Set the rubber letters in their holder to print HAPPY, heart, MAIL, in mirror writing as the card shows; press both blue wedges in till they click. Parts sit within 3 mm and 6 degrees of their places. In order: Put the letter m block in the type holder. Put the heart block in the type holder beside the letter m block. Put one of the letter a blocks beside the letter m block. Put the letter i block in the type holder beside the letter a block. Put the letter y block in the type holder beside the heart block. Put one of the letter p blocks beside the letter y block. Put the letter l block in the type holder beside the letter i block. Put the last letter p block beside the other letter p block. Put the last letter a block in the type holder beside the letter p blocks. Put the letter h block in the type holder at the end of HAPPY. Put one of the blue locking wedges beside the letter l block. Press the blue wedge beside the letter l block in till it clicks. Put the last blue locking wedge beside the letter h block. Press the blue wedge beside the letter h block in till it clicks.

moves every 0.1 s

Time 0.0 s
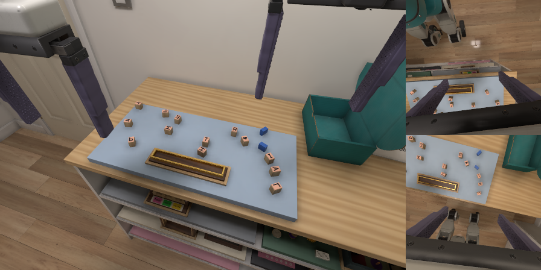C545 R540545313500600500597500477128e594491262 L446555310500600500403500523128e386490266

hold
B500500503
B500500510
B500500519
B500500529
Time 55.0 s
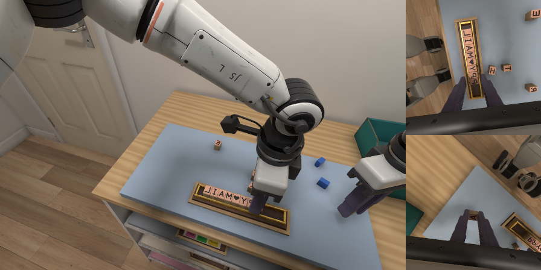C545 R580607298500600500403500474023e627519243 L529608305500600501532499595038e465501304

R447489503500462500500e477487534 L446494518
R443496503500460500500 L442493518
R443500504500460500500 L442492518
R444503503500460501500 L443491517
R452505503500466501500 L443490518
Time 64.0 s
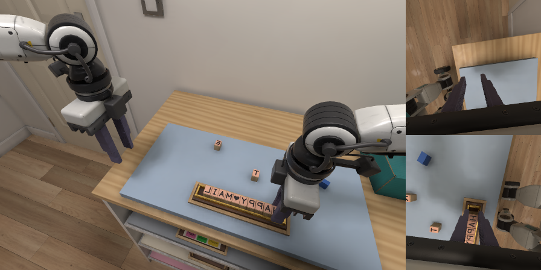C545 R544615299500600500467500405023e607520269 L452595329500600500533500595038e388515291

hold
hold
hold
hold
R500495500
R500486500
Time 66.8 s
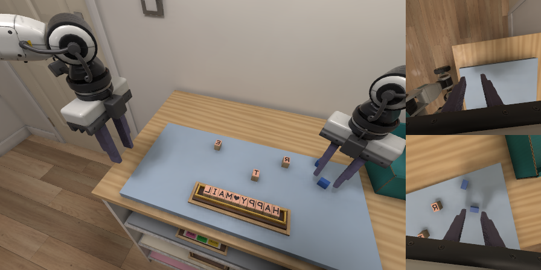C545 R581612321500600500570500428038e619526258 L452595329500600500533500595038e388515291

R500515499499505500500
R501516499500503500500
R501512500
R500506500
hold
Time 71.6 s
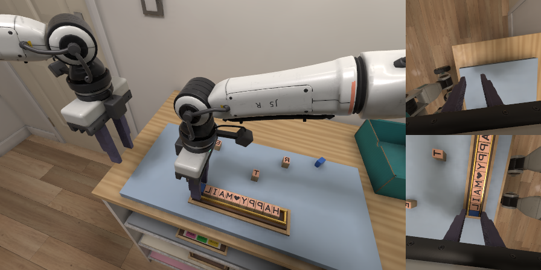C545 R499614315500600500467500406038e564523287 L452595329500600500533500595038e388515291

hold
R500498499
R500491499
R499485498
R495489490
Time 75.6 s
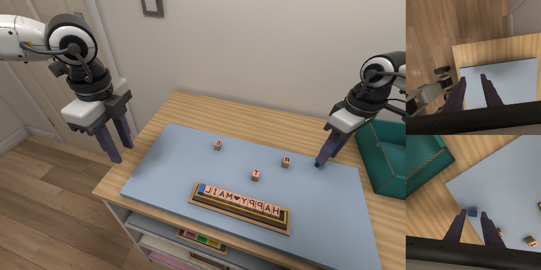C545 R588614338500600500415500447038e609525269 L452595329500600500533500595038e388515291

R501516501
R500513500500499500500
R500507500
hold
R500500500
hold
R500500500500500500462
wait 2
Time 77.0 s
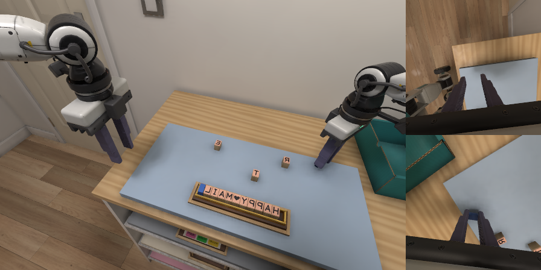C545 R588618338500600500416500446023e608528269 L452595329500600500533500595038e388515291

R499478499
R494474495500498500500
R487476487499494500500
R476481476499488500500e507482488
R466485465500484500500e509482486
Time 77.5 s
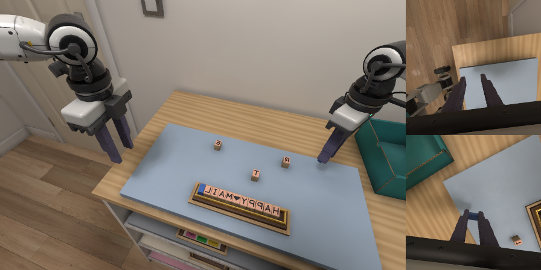C545 R582606333500600500422500438023e611520265 L452595329500600500533500595038e388515291

R462491460499482500500e508486487
R461496460499481501500e505490491
R460500460499481501500
R460502460499481501500
R460503460499481501500
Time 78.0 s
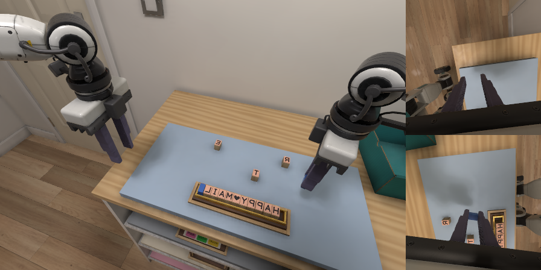C545 R561603311500600501448501415023e613514261 L452595329500600500533500595038e388515291

R462505462499482500500
R471506472499487500500
R482507483499492501500
R492506491499496501500
hold
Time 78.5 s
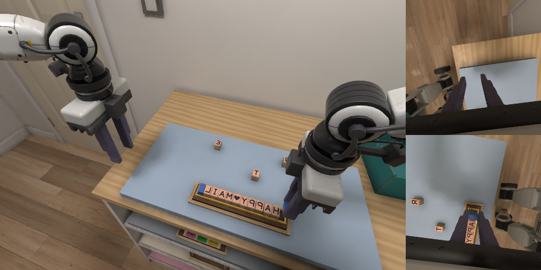C545 R548606298500600500467500405023e610514264 L452595329500600500533500595038e388515291

R500500500
hold
R500501501
R500507501
R500513501e497503504
R500516501
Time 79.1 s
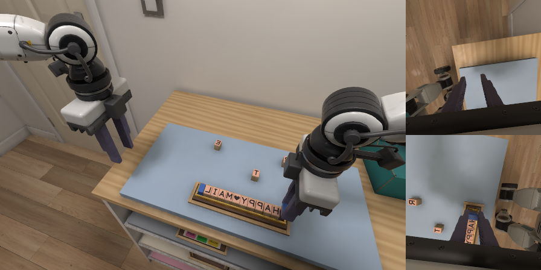C545 R548609298500600499467500405023e610515265 L452595329500600500533500595038e388515291

R499515500
R500510499
R500509500
hold
hold
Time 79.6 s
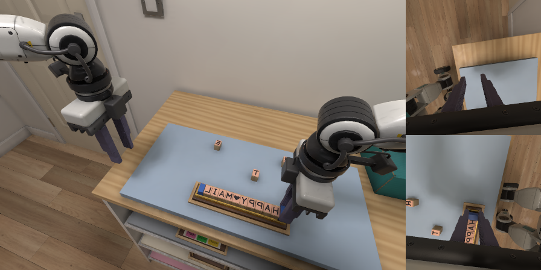C545 R548612299500600500468499405023e610517266 L452595329500600500533500595038e388515292

R501502500
R501496500
R501496500
R501498499
R501503499
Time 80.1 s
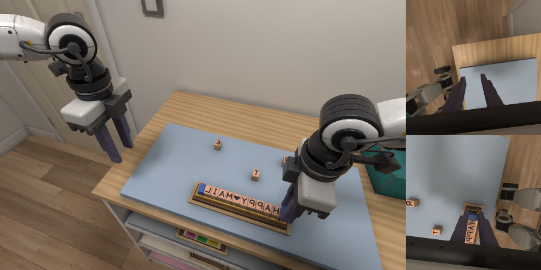C545 R548611298500600500467500405023e610516265 L452595329500600500533500595038e388515291

R500507500
R500507501
R500507500
hold
hold
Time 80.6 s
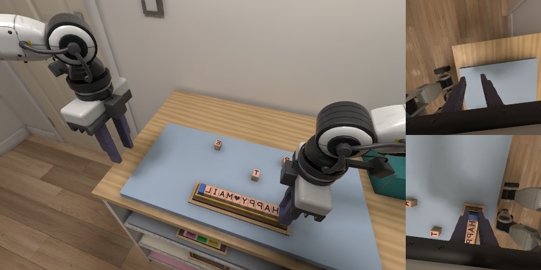C545 R548614298499600500467500406023e610518266 L452595329500600500533500595038e388515291

hold
R500500500500500500500
hold
hold
hold
R500500500500500500515
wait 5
R501497500
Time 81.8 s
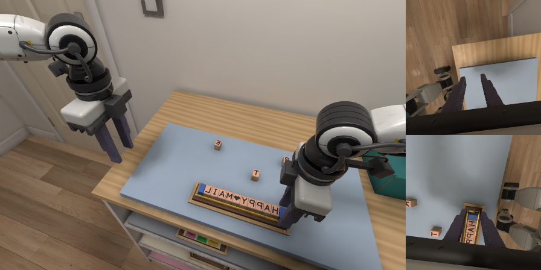C545 R548614298499600500467500406038e610518266 L452595329500600500533500595038e388515291

R501490500500500499500
R500487495
R497492484
R496500480
R497506488
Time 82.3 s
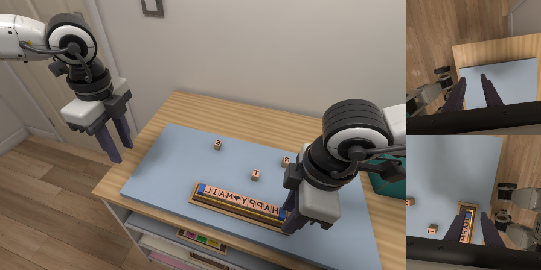C545 R547610293500600500467500406038e610515264 L452595329500600500533500595038e388515291

R499509497
R500510500
R500508500
R500509499
R500505499
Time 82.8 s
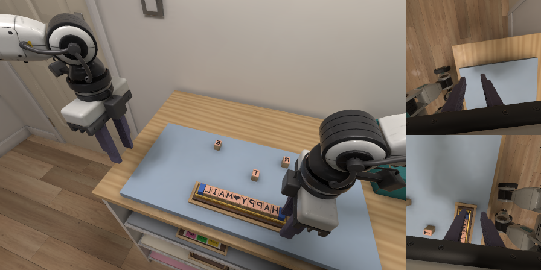C545 R547612293500600501467501406038e610516265 L452595329500600500533500595038e388515292

R500495499
R503488499
R508487498
R518489495e514494483
R533487492e524495469
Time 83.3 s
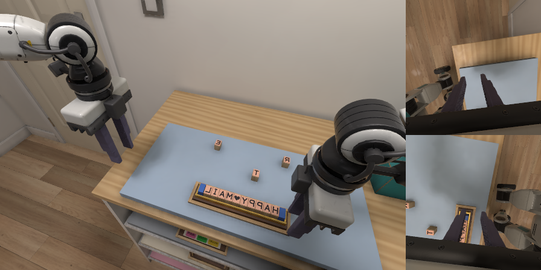C545 R551608291500600500467500406038e614514260 L452595329500600500533500595038e388515291

R543484490e531498458
R547483488e530502454
R547483488e527504452
R547483488e522508453
R542485490e517509459 L500500500
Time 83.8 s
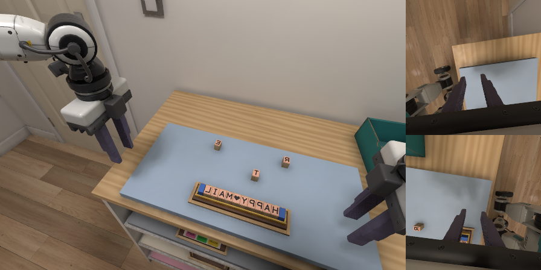C545 R575598285499600501467500406038e629516234 L452595329500600500533500595038e388515291

R530489493
R518494496
hold
R502499500
hold
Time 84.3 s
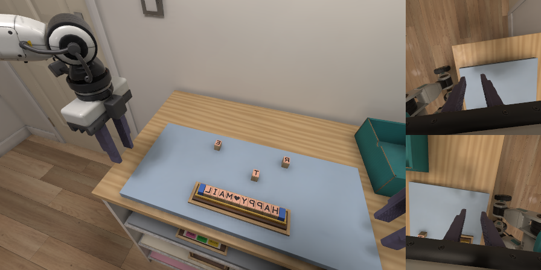C545 R584595283500600500467500406038e632519226 L452595329500600500533500595038e388515291

R500500500
hold
hold
hold
hold
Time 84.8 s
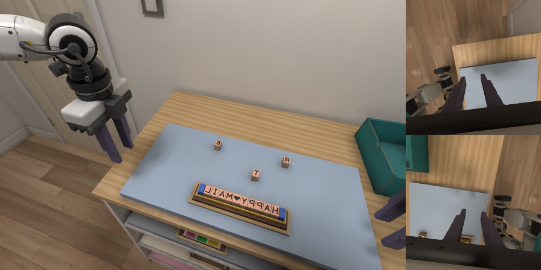C545 R584595283500600500467500406038e632518226 L452595329500600500533500595038e388515291

hold
hold
hold
hold
hold
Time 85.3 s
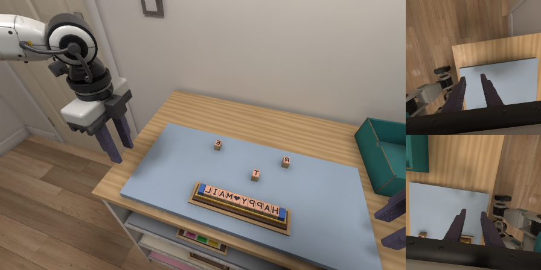C545 R584595283500600500467500406038e632518226 L452595329500600500533500595038e388515291

done
